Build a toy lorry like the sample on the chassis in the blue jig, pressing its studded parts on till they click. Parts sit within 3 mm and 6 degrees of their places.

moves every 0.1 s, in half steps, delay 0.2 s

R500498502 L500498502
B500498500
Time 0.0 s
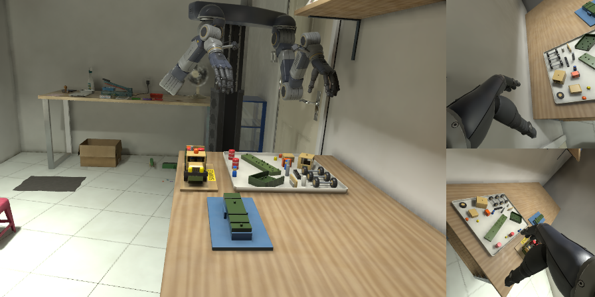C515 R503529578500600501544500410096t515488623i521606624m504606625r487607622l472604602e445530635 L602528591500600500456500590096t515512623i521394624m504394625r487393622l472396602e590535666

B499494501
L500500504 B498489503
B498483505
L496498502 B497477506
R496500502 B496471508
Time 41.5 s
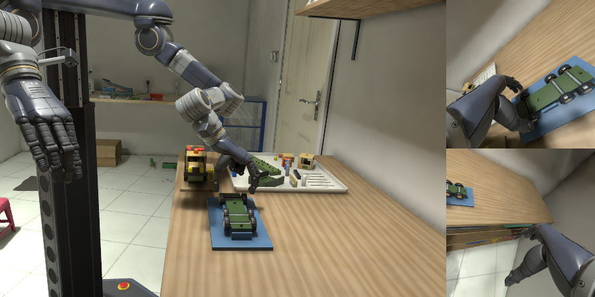C515 R432547381500600501579500439096t515488623i521606624m504606625r487607622l472604602e355548406 L512579448500600500400500492078t514500624i523407626m506407625r490458557l478460552e505533522

L500484502r500501505l500499503
L500494502r500501505
hold
Ll501500501
L502500506t500495500i500503500m500504500l501501502
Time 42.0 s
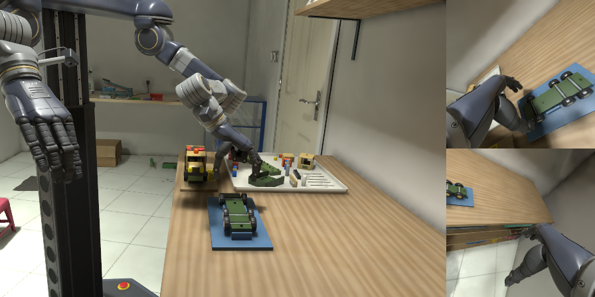C515 R432547381500600501579501439096t515488623i521606624m504606625r487607622l472604602e355548406 L512572448500600500400500492079t515501624i523406626m506406625r490460565l478460558e507530521

L513500523500496500500t500488500i500511500m500512500
L528502546500494500500t500488500i500511500
L544504572498492500500t500494500i500505500m500506500e502502574
L555506593498488500500t500494500i500501500m500502500r500500499l500500499e497500594
L559508605500486500500t500498500i500503500m500503500r499500500l500500499e489498602
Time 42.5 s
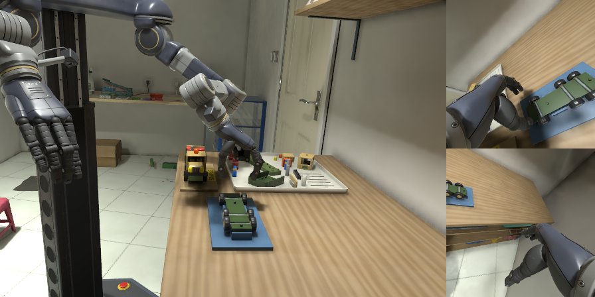C515 R432547381500600501579501439096t515488623i521606624m504606625r487607622l472604602e355548406 L515572453500600500401500490060t515491624i523415626m506416625r490460566l479461560e507531526

L556508611500488500500t500496500i500503500e478496605
L552508613500488500500t500488499i500508500m500508499r500499498l500500498e470494605
L546506615502486500500t500497500i500501500m500502500r501500500l500500501e463490600
L540506618502486500500t500502500m500499500r500500501e453488596
L536506620500488500500e445486593
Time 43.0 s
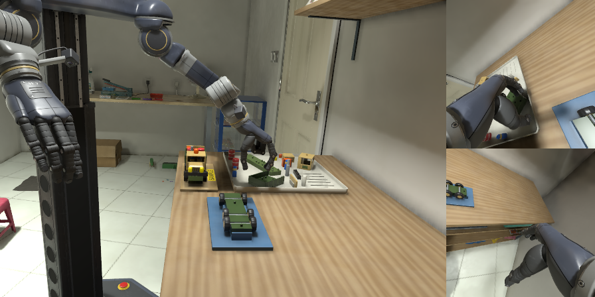C515 R432546381500600501579500439096t515488623i521606624m504606625r487607622l472604602e355548405 L530575481500600499402500478048t515484624i523420626m506421625r490460565l479461559e502530554

L530508622500486500500e439484589
L524508621500486500500e436480581
L516506623500486498500e428480574
L510508623502486498500e424480566
L506512616502488500500e427480554
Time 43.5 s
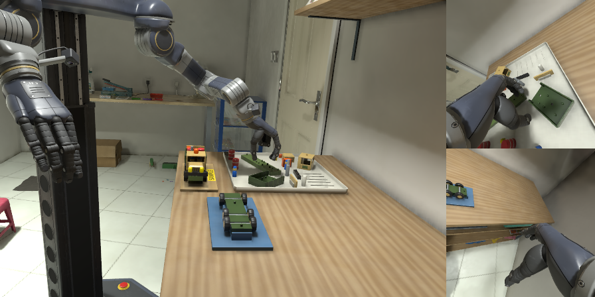C515 R432546381500600501579500439096t515488623i521606624m504606625r487607622l472604602e355548406 L539577514499600499406499466050t515486624i523420626m506420625r490460566l478461560e486526579

L503520602500488500500e434484541
L500530568e457494522
L498534532500496500500e485494509
L499522510e502494502
hold
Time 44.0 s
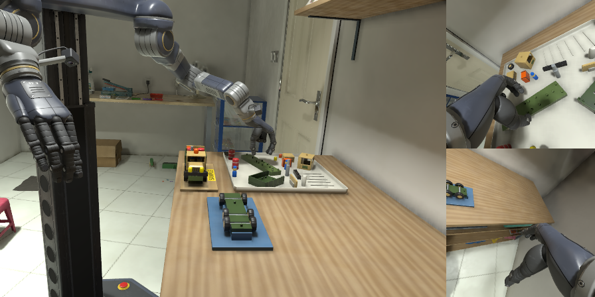C515 R432546381500600501579500439096t515488623i521606624m504606625r487607622l472604602e355548405 L541582542500600500410500457051t515486624i523420626m506420625r490460566l478461560e468522592

hold
hold
hold
hold
L498514498e510492501
L498528498e520484499
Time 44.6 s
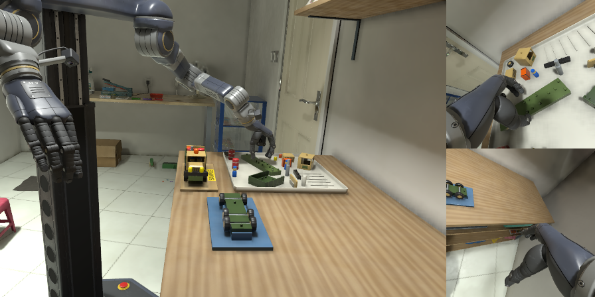C515 R432546381500600501579500439096t515488623i521606624m504606625r487607622l472604602e355548405 L541585543500600500410500456051t515486624i523420626m506420625r490460566l478461560e468521592

L498530500e518486499
L498526500e512494497
L498516500e508498498
hold
hold
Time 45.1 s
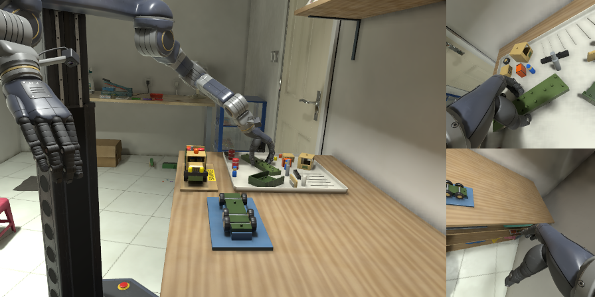C515 R432546381500600501579501439096t515488623i521606624m504606625r487607622l472604602e355548406 L541592543500600500410500456051t515486624i523420626m506420625r490460566l478461560e471518592

hold
Lt500496500i500504500m500504500
Lt500495500i500505500m500505500
Li500505500m500505500
Lt500496500i500505500m500505500
Lt500501500i500506500m500505500
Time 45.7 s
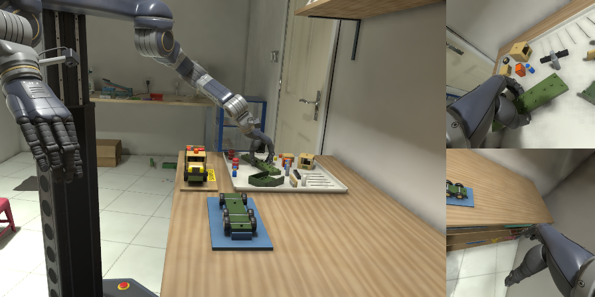C515 R432546381500600501579500439096t515488623i521606624m504606625r487607622l472604602e355548405 L541592542500600500410500456045t515483624i523423626m506423625r490460566l478461560e472518592

Lt499500500i500501500m500501500
Lt501484497i500507498m500506498r500500498l501500498
Lt503467491i499513497m500512496r500500497l501500497
L498494500t504457484i498519494m500518492
L498472500t504460485i498520495m500519493r500500497l501500497
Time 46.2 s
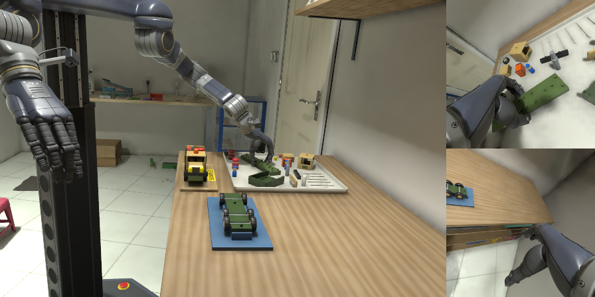C515 R432546381500600501579500439096t515488623i521606624m504606625r487607622l472604602e355548405 L541592542500600500410500456040t515482624i524427626m506427625r490460566l478461560e472518592

L498446502t504459485i498522494m499521492r500500497
L498416500502502500500l501499497
L498396492502508500500t504459484r500500497e509444517
L500416468500530500500e511442513
L501450442500554500500r500499497l500500498e514452507
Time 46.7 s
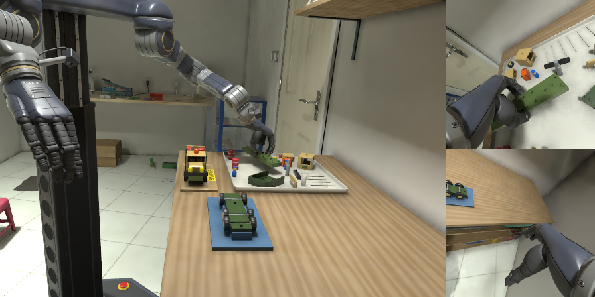C515 R432546381500600501579501439096t515488623i521606624m504606625r487607622l472604602e355548405 L541581543500600500410500456037t515480624i524427625m506427625r490460561l479461555e472514594

L502478428500568500500e516464501
L502494426498570500500e518470497
L500502426498570500500t505459484i497521494r500499498l500499499e526468491
L498504426500572500500e535462488
L496504424500572500500e545454480
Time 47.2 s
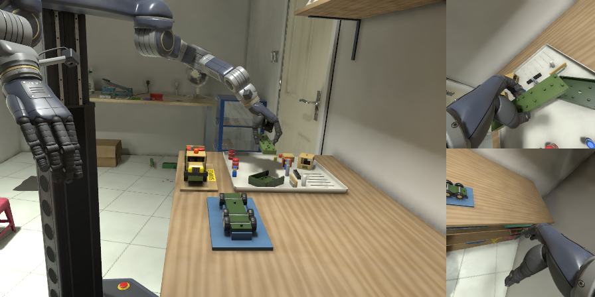C515 R432546381500600501579501439096t515488623i521606624m504606625r487607622l472604602e355548406 L542568528500600501400500503037t515480624i524427625m506427625r490459558l479460553e476501596

L494502424498570500500m500520493r500499499l500499499
L490502423498570500500
L488502423498570500500
L488502425500568500500
L488502427500568500500
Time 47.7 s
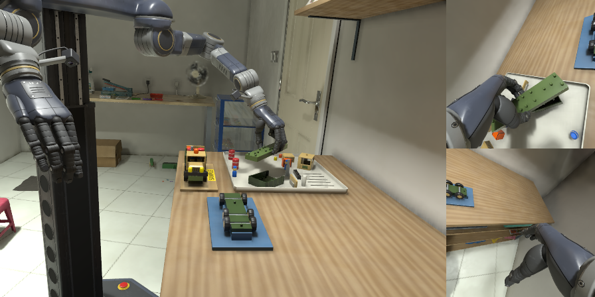C515 R432546381500600501579500439096t515488623i521606624m504606625r487607622l472604602e355548406 L541569506500600501424500565037t516480624i524427625m507427625r490458556l478458551e489488589

L482502425498570500500
L476502423498572500500
L474502425498572500500
L474502425498570500500e544552430
L470502424500570500500e546536418
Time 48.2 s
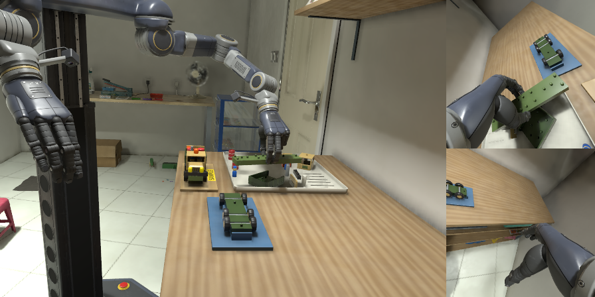C515 R432546381500600501579500439096t515488623i521606624m504606625r487607622l472604602e355548406 L537570485500600500480500598037t516480624i524427625m507427625r490458556l478458551e502494577

L468500424500572498500e545528408
L466500424498570498500e539522402
L464502426500570500500e534516392
L462502428500570500500e528510383
L460502430500570500500e518508379
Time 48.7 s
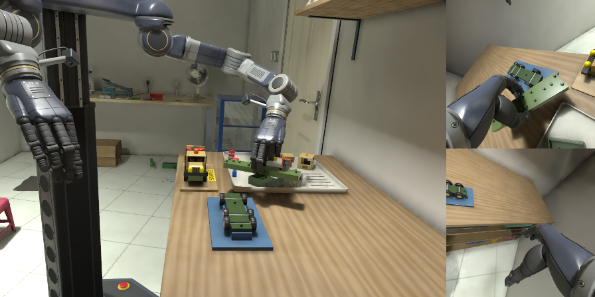C515 R432546381500600501579501439096t515488623i521606624m504606625r487607622l472604602e355548406 L530571464500600500545500589037t516480624i524427625m507427625r490458556l478458551e513504555

L458502430500570498500e509502372
L456502432500570498500e497498368
L455506436500568500500e483498371
L457512442500562500500e473502374
L470524458500542498500e471508406
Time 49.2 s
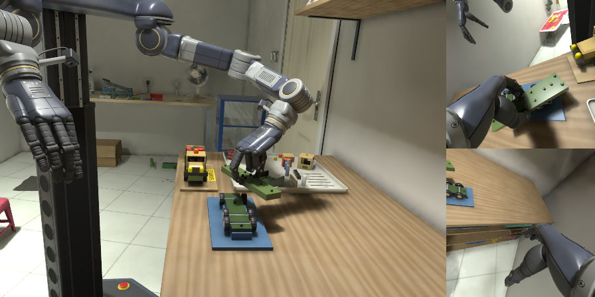C515 R432546381500600501579501439096t515488623i521606624m504606625r487607622l472604602e355548406 L519572444500600500591500542037t516480624i524427625m507427625r490458556l478458551e517505521

L485534479498522498500
L496526496498508500500
L500508504500502500500
hold
hold
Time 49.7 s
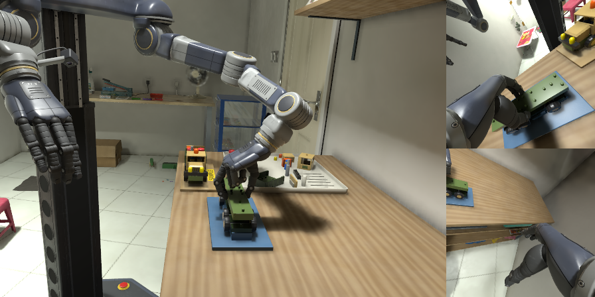C515 R432547381500600501579500439096t515488623i521606624m504606625r487607622l472604602e355548406 L513579434500600500600500509037t516480624i524427625m507427625r490458556l478458551e512508501

L498508500
L498520500
L498522502
L500518502498500500500
L498510502
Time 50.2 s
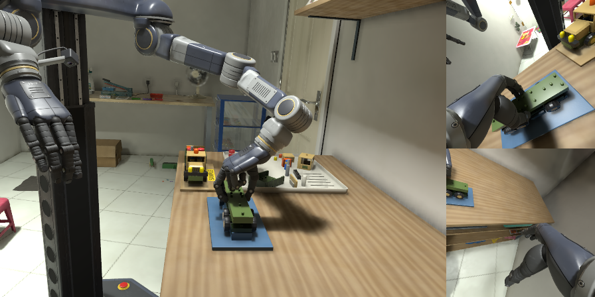C515 R432547381500600501579500439096t515488623i521606624m504606625r487607622l472604602e355548406 L512581434500600500600500509037t516480624i524427625m507427625r490458556l478458551e511509500

hold
L500498502500500500500
hold
hold
L498510502t505454480i498524493m499523491r499499500
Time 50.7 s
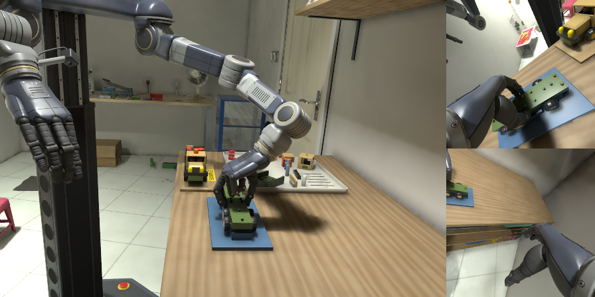C515 R432547381500600501579500439096t515488623i521606624m504606625r487607622l472604602e355548406 L513584434500600500600500508037t516480624i524427625m507427625r490458556l478458551e510510499

L498520502t506451477i497526492m498525490
L498526504t506450476
L498534504
L498538502t505450476i497527491m500525490
L498542502
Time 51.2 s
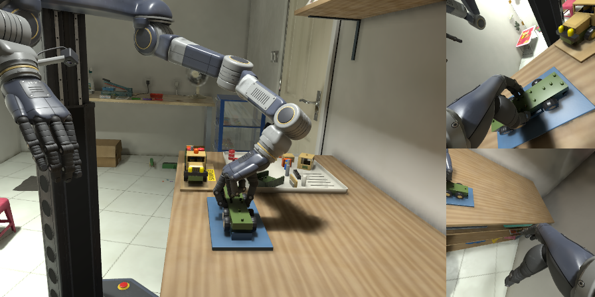C515 R432546381500600500579500439096t515488623i521606624m504606625r487607622l472604602e355548406 L513584435500600499600500508037t516479624i523427625m505427625r490457556l478458551e510511498

L500542502
L500532502
L500518502
L500506502
L500498502e506490502
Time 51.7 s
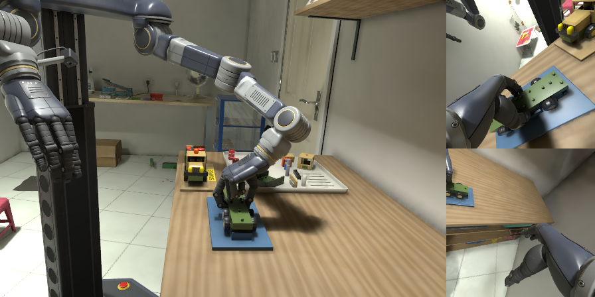C515 R432546381500600501579500439096t515488623i521606624m504606625r487607622l472604602e355548406 L512586434500600499600500508037t516480624i522428625m506428624r490457556l478458551e509512497

L500492502e506488500
L500492502
hold
L498496502
L498496502500500500500
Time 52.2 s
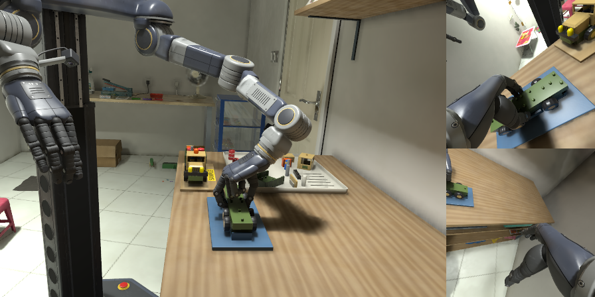C515 R432547381500600501579501439096t515488623i521606624m504606625r487607622l472604602e355548405 L513585434500600500600500508037t516480624i522428625m506428624r490457556l478458551e510510498

hold
hold
Lt504460485i499520494m500519493
Lt501485497i500507499m500507498
Lt500501500i500499500m500499500
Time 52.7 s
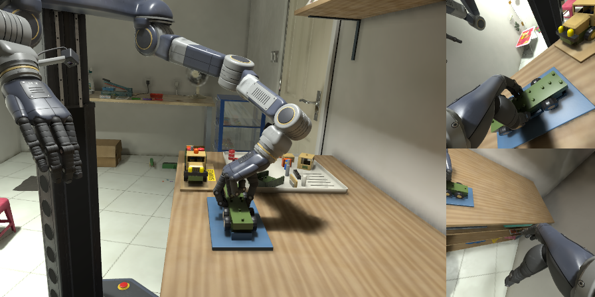C515 R432546381500600501579501439096t515488623i521606624m504606625r487607622l472604602e355548406 L513584434500600500600500508037t516480624i523428625m506428625r490457556l478458551e510510499

Lt500502500i499498500m500498500
Lt500502500i499497500m500497500
L500494502t500503500i500496500m500496500
L500472502t500512499i501488500m500488500r500501502l501502502
L500450506500498500500t500517499i501480500m500481500r500502506l501502505
L509438520498482500500t500515500i501484500r500501504l500501504
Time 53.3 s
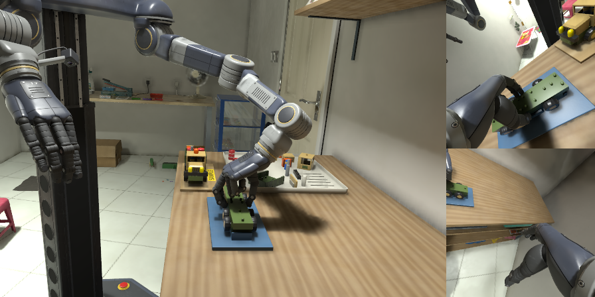C515 R432546381500600501579500439096t515488623i521606624m504606625r487607622l472604602e355548406 L513583434500600500600500508046t516485624i522423625m506423625r490457556l478458551e510510499

L522438539496462500500t500508500i501492500m500492500r500501503l500501503
L533464556494446498500r500500502l500500502e532486620
L539494566492436498500e519498631
L540508568492432498500t500499500r500500502l501500502e503510632
L538508568492432496500r500500502e489512628
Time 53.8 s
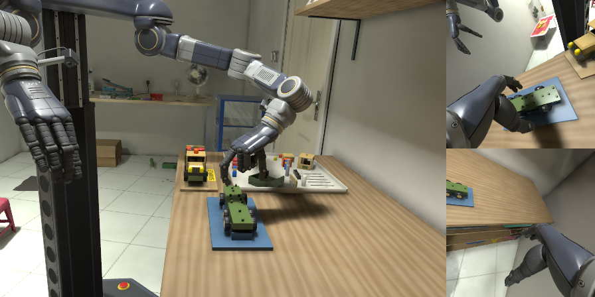C515 R432547381500600501579500439096t515488623i521606624m504606625r487607622l472604602e355548406 L518571443502600497592499539080t515501624i524406625m506406625r490459562l478461556e517505518

L534508568494434496500r500500502l500500502e480504619
L532506568494434494500r500500502l500500502e472498611
L531508568494432494500e467492602
L529508568496432494500e465478592
L528508570498432492500r500501501e468464576
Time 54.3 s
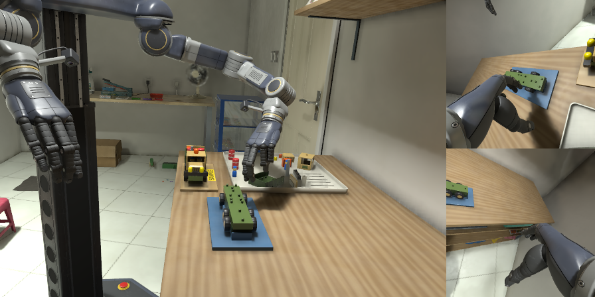C515 R432546381500600501579501439096t515488623i521606624m504606625r487607622l472604602e355548406 L529573461510599494550500587079t515500624i524406625m506406625r490459565l478461559e514506553

L527508567500432492500e475450557
L523508563500436492500e478454545
L517506559500440492500e472486543
L515506559500440494500e462524544
L517506563500436494500
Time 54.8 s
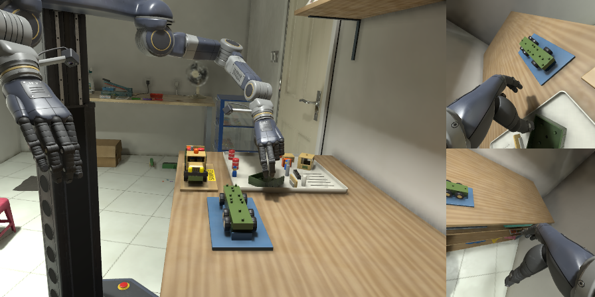C515 R432547381500600501579501439096t515488623i521606624m504606625r487607622l472604602e355548406 L536576480518598503490499599079t515500624i524406625m506406625r490460566l478461560e505496572

L519510563502436492500
L519516561504438492500
L516524547504452494500
L509534524504472496500
L501530510
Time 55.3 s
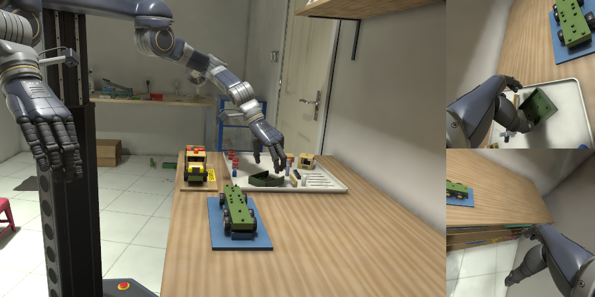C515 R432546381500600501579500439096t515488623i521606624m504606625r487607622l472604602e355548406 L541579497519597515438500578079t515500624i524406625m506406625r490460566l478461560e492511583

L498514504
L498502502500500500500
hold
hold
Le496512498
L500500500e480536497
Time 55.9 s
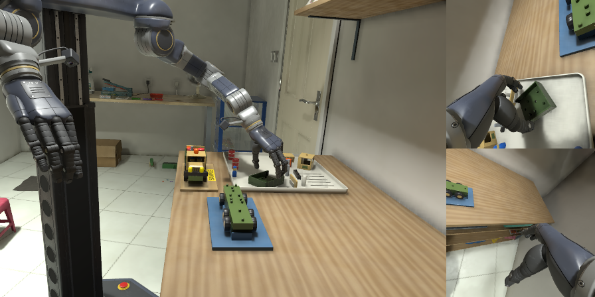C515 R432546381500600501579500439096t515488623i521606624m504606625r487607622l472604602e355548406 L541584499519597518432500573079t515500624i524406625m506406625r490460566l478461560e488518582

Le466554492
Le463558488
Le461558486
Le467550484
hold
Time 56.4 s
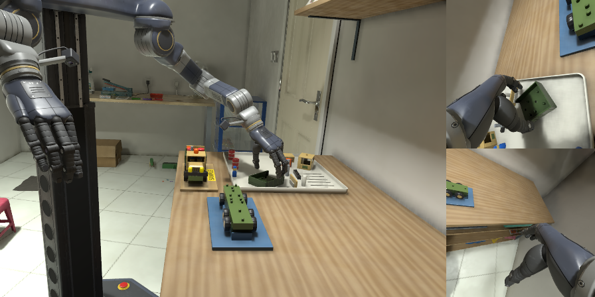C515 R432546381500600501579500439096t515488623i521606624m504606625r487607622l472604602e355548406 L542584499518597518432500573079t515500624i524406625m506406625r490460566l478461560e482528581

hold
hold
L498502502
L498512502
L498524500500498498500
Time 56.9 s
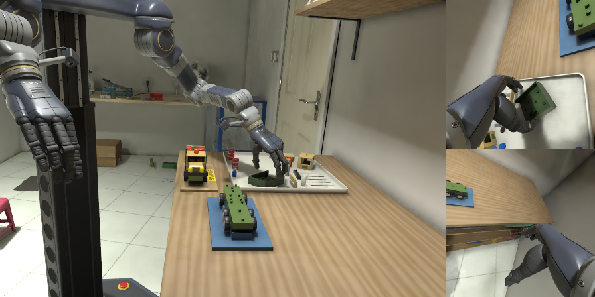C515 R432546381500600501579501439096t515488623i521606624m504606625r487607622l472604602e355548405 L542584499519597518432500573079t515500624i524406625m506406625r490460566l478461560e478534579

L498526500
L498522500
L498514502
hold
hold
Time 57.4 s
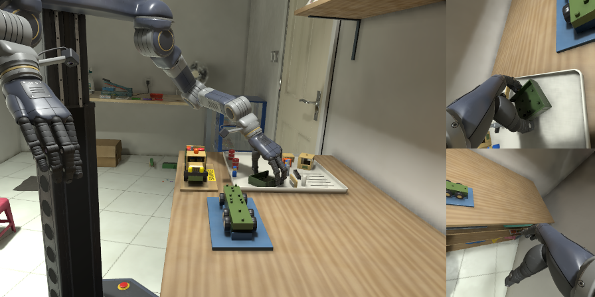C515 R432546381500600501579500439096t515488623i521606624m504606625r487607622l472604602e355548405 L541590499519597518431500572079t515500624i524406625m506406625r490460566l478461560e476537577

hold
Lt500493500i500505500m500505500
hold
Lt499493500m500505500
Lt499499500i500504500m501505500
Lt500498500i500501500m500501500
Lt501481499i499508500m500508499r500500498l501500499
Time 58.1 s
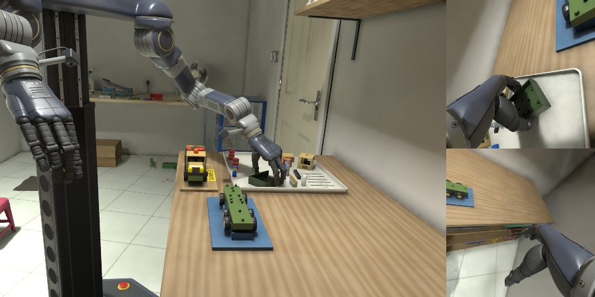C515 R432546381500600501579500439096t515488623i521606624m504606625r487607622l472604602e355548405 L541590499519597518431500572070t515495624i524410625m506410625r490460566l478461560e476537577

Lt502464495i499515500m500515498r500500497l501500497
Lt503454490i498521499m500521496
L498484500i499522498m500522496r500500497l501500497
L498462500t503455489i498524497m499524495r500500497l501500498
L499440490500510500500l501500498
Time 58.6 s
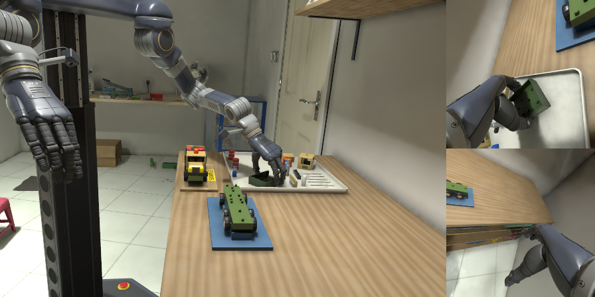C515 R432546381500600501579500439096t515488623i521606624m504606625r487607622l472604602e355548405 L541590499519597518431500572066t515492624i524411626m506411625r490460564l479461557e476537577

L494426470500528500500i498523498r500500497l500500498
L491436447500544500500
L488462427500558500500t504454488r500499497l500500498
L486482419500566500500
L484490417500568500500r500499498l500499498
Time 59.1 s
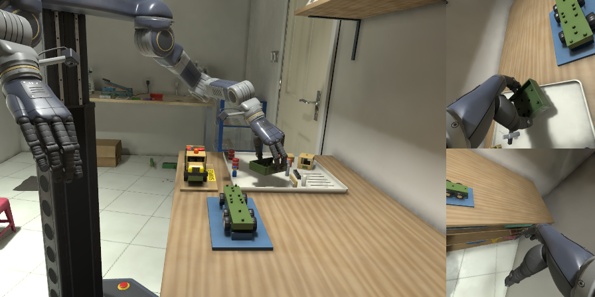C515 R432546381500600501579500439096t515488623i521606624m504606625r487607622l472604602e355548405 L541576492522596514446500584065t515492625i523412625m506412625r490460560l479461554e484528579

L482490417498570500500
L478490417498570500500
L474490417500568500500r500499499l500499499
L472490416500568500500
L468490416500570502500e541500410
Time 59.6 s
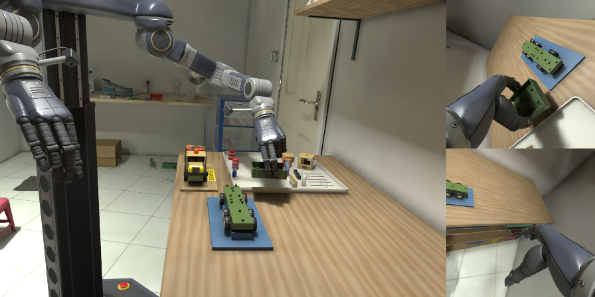C515 R432546381500600501579500439096t515488623i521606624m504606625r487607622l472604602e355548406 L537572469526596498508500600065t516492625i523412625m506412625r490459557l478460552e502516568

L464490416500570502500r499498499e537498402
L462488418498568500500e532496394
L462490418498568500500e524492385
L460490418498570498500e517484373
L454490417500570498500
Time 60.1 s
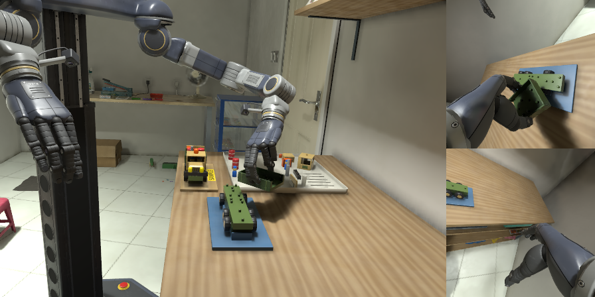C515 R432547381500600501579501439096t515488623i521606624m504606625r487607622l472604602e355548406 L528570445519597483567500574065t516492625i523412625m506412625r490457556l478459551e513516543

L452494421500566500500
L456504426500562500500
L467518444498546498500
L479532473498524498500
L492532496500508500500t502455489i499523498l500499500
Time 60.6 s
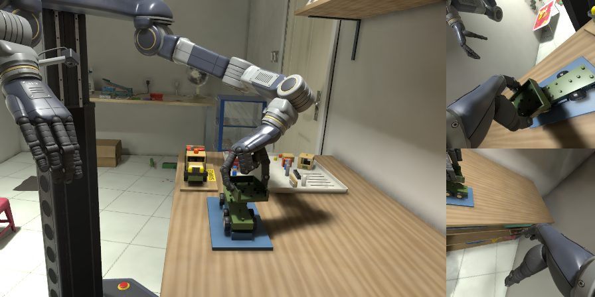C515 R432547381500600501579500439096t515488623i521606624m504606625r487607622l472604602e355548406 L517569422505597475598500520065t516492625i523412625m506412625r490457556l478459551e513511506

L500516502500502500500
hold
hold
hold
L500506504
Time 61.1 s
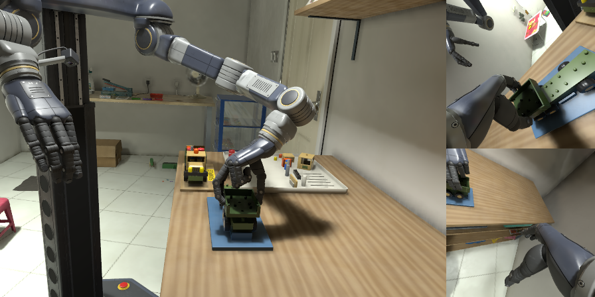C515 R432546381500600501579500439096t515488623i521606624m504606625r487607622l472604602e355548406 L514574418502597474600500509065t515492625i523412625m506412625r490457556l478458551e509512498

L502514504502498498500
L502516504
L500514504
hold
hold
hold
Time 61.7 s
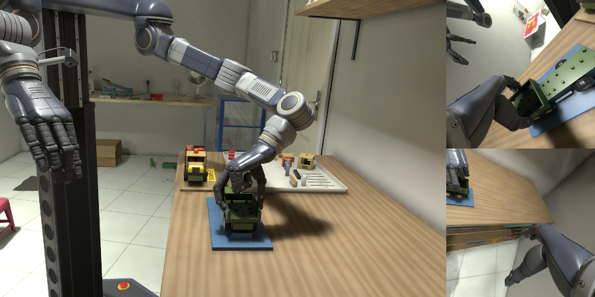C515 R432547381500600501579501439096t515488623i521606624m504606625r487607622l472604602e355548406 L515578418503597475600499510065t515492625i523412625m506412625r490457556l478458551e508514497

L500510502t504450485i499526497m500526494
L500520502t505446482i498528496m500528493
L500528504i498529496
L500536504t505445481
L500540502e491508485
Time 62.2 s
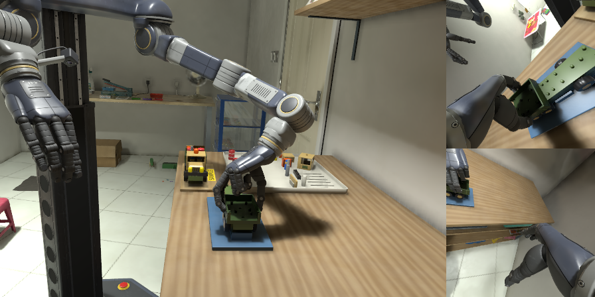C515 R432546381500600500579500439096t515488623i521606624m504606625r487607622l472604602e355548406 L514579418503597474600499510065t515492624i523412625m506412625r490457556l478458551e508514496

L500544502e489508485
hold
hold
L502528502
L502514502
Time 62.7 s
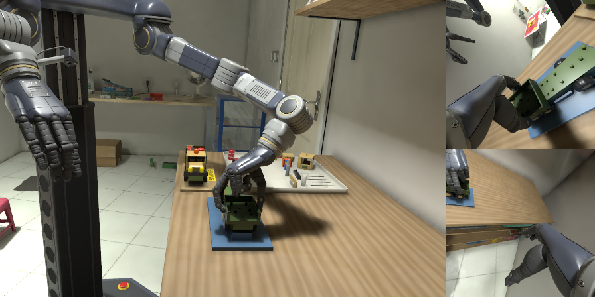C515 R431546382500600500579500439096t515488623i521606624m504606625r487607622l472604602e355548406 L514579418503596473599500510065t513493624i523413625m506413624r490457556l478458551e507514495

L502506502
L500502502
L500500504
hold
hold
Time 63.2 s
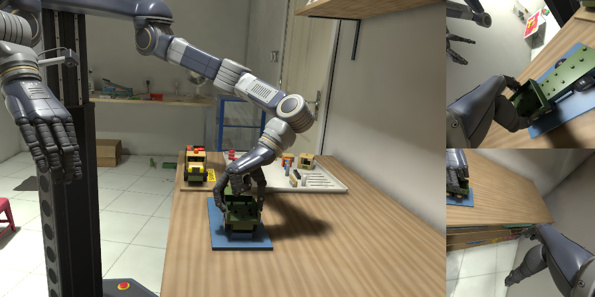C515 R432547381500600501579501439096t515488623i521606624m504606625r487607622l472604602e355548406 L514579418503597475600499510065t515493624i524413625m506412625r490457556l478458551e508513496

hold
Lt503457490i499521498m499521496
L500500502t501485499i500507500m500507499
Lt500501500i500499500m500499500
Lt500502500i500498500m500498500
Lt500503499i500497500m500497500
L500496504t500503499i500496500m500497500
L500482504t500510499i500490500m500490500r500502504l501502503
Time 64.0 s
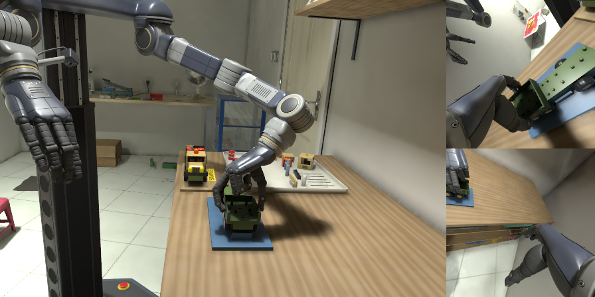C515 R432546381500600501579500439096t515488623i521606624m504606625r487607622l472604602e355548406 L514579418503597475600499510070t515496624i524410625m506410625r490457556l478458551e508513496

L498466502t500507500i500493500m500493500r500501503l501503504
L498452502t500503501i500499500m500497501r500502507l500501503
L498446504t500498501i500505500m500504500r500500504l501502503
L500452504t500497501r500500504l501502503e510476505
L498466502m500503500r500500502l501501503e506480500
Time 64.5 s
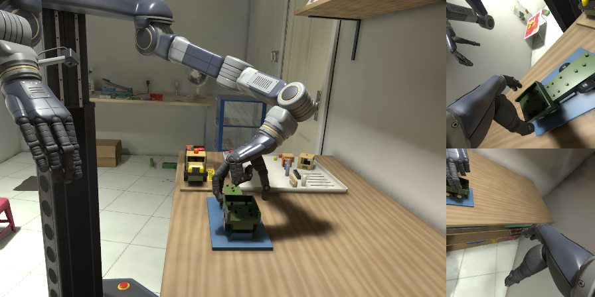C515 R432546381500600501579501439096t515488623i521606624m504606625r487607622l472604602e355548406 L515571418503597475600499510085t515503624i524403625m506402625r490459561l478460555e509511498

L498482502r500500502e502490498
Lr500500502l500500501
Ll500500502
Lr500501501
hold
Lt501501500i499498500m500506499
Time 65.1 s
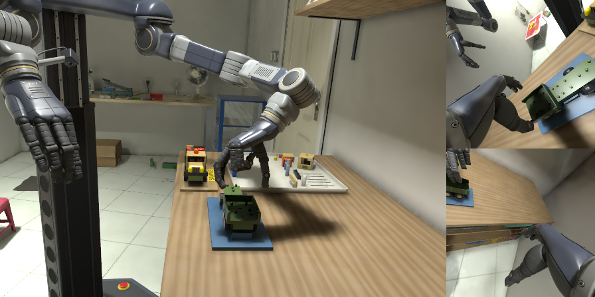C515 R432546381500600501579500439096t515488623i521606624m504606625r487607622l472604602e355548406 L515565418503597475600499510079t515501624i524407625m506406625r490459565l478462559e511507499

Lt500504500i496494500m499526491
Lt500509499i493490499m499541474
Lt500510499i493491499m500541460
Li495494499m501524460
Lm501509479
Lm501503493
